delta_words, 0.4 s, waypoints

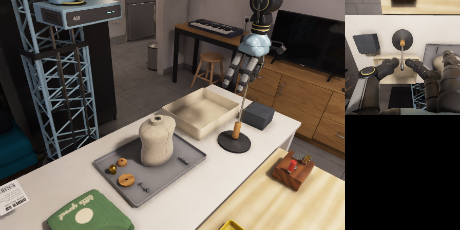R 311 399 869, 1 100 0, -74 0 -67, 13, tips 0 -20 175, 30 104 173, 0 17 177, -30 103 172. Camera 717, 2 55 83, 100 -4 0

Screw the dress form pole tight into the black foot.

R right 0 ccw 42 open 1t500500500i500520485m500501501r500517488
